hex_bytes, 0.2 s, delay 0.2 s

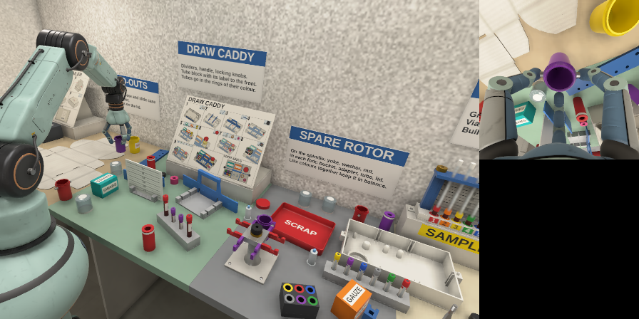R -502 508 1127, 1 100 1, 98 -1 19, 53, tips 0 -39 146, 34 22 147, -21 12 143. Base. Camera 1474, 4 44 90, 100 -8 0

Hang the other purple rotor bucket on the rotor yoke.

6998E76677FD80989FBB4800800800800800800800800800800800800
